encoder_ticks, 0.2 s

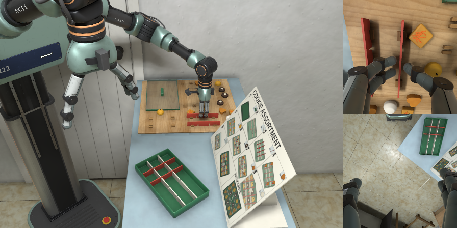R joints 110 -21 5 8 -114 -67, 623 -11 1379, 0 0 -100, 0 100 0, 126, tips 0 -75 146, 12 74 147, -12 74 147. L joints -10 60 80 62 -76 -49, 369 589 889, -1 0 -100, -76 65 0, 11, tips 0 15 145, 12 -14 146, -12 -13 146. Torso joints 831. Base. Camera 1073 -225 1741, -58 52 -63, 67 75 0
3302,1813,2110,2135,748,1281,126,0,-75,146,12,74,147,-12,74,147,1939,2729,2959,2750,1186,1489,11,0,15,145,12,-14,146,-12,-13,146,831,0,0,2048

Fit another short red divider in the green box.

3303,1813,2108,2135,749,1281,126,0,-75,146,12,74,147,-12,74,147,1944,2716,2950,2736,1189,1483,12,0,15,145,12,-13,146,-12,-13,146,831,0,0,2048
